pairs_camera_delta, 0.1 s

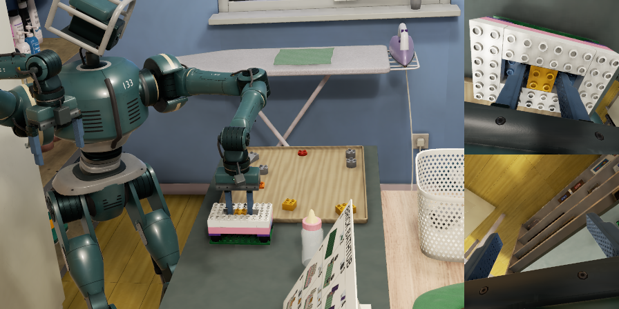R -405 -9 1647, 7 92 39, 62 -35 70, 110. L 21 150 1841, 7 91 41, -99 0 16, 41. Base. Camera 945, -7 -91 -40

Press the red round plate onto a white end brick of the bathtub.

R: position x=+0 y=+0 z=+0 | L: position x=-1 y=-12 z=-5 rotation rx=-0.1 ry=+0.0 rz=-0.1
